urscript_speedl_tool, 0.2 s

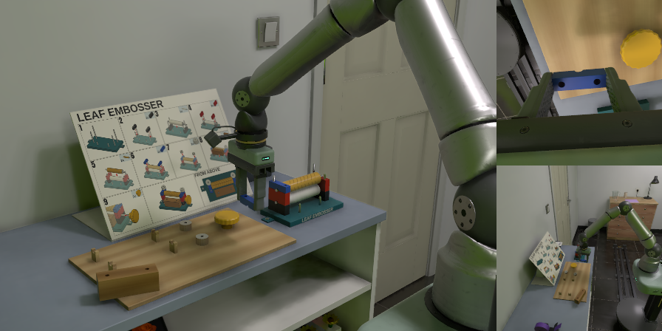R 7 468 1171, 0 100 0, -53 0 85, 57. Base. Camera 576, 0 32 95, 100 0 0

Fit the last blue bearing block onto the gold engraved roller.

speedl(in_tool([-0.262, 0.110, -0.057, 0.00, 0.01, -0.16]), a=5)
rq_move(147)
set_base([0.000, 0.000, 0.00])
